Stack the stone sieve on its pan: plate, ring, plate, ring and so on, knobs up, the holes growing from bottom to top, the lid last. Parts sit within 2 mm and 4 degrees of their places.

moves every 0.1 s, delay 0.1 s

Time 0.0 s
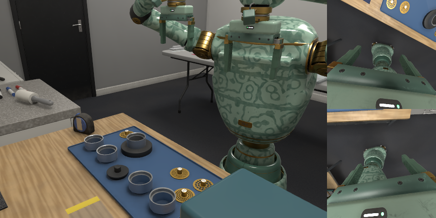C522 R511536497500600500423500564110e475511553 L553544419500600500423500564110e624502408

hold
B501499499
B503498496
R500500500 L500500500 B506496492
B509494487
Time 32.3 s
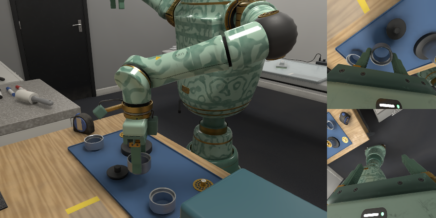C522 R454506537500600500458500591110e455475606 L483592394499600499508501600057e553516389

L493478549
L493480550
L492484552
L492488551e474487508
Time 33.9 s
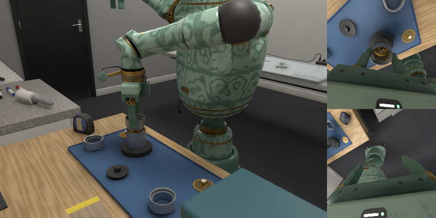C522 R454506537500600500458500591110e455475606 L478584433500600500509500600057e536510394

L501505500
L500505500
L500505500
L500505500
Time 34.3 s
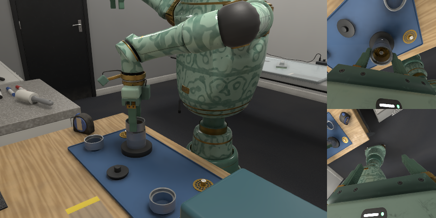C522 R454506537500600500458500591110e455475606 L478586432500600500508500600057e536511394

hold
hold
L501501501500500500512
hold
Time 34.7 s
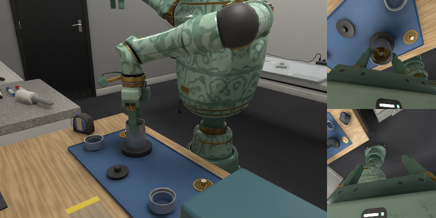C522 R454506537500600500458500591110e455475606 L478587432500600500509500600057e536512394

hold
L500499500
L500496500
L500485500
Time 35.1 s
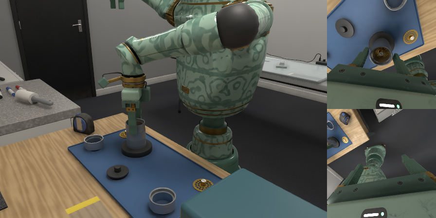C522 R454506537500600500458500591110e455475606 L478587433500600500509500600069e536512394

L499474503500499500500
L493473516500492500500
L486479531500486500500
L481491541500483500500
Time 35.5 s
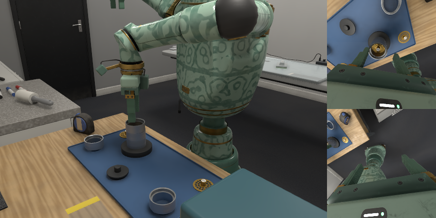C522 R454506537500600500458500591110e455475606 L476578437500600500501500600069e535507395

L480504543500482500500
L483521538500482500500
L487534530500482501500
L492540520500482501500
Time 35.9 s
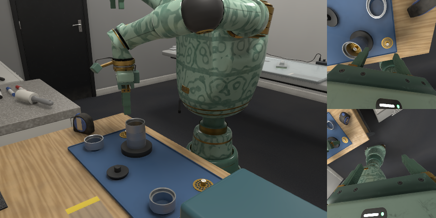C522 R453506537500600500458500591110e455475606 L468582453501600499475501597069e520505404

L496536511501484501500
L499522504501490501500
hold
hold
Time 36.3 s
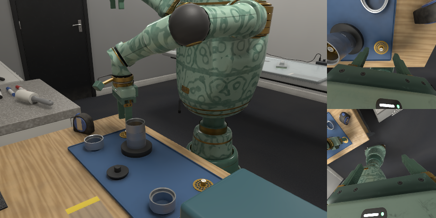C522 R453506537500600500458500591110e455475606 L467595458500600500458500591069e513513409

hold
L502513501500500500460
L503525501500500500460
L502526500500500500463
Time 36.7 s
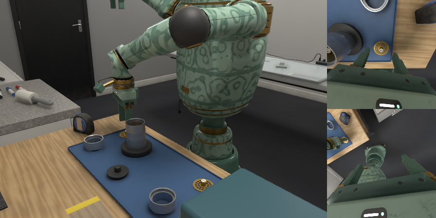C522 R454506537500600500458500591110e455475606 L467598458500600500458500591049e513514409

L501518499
L501509500
hold
hold
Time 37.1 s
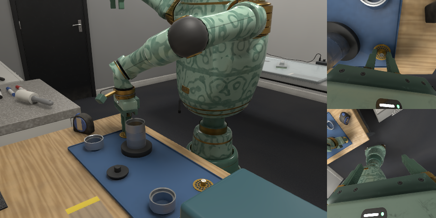C522 R454506537500600500458500591110e455475606 L468605458500600500458500591027e513519410

L500499500500500500473
hold
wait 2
L500498500
L500489500
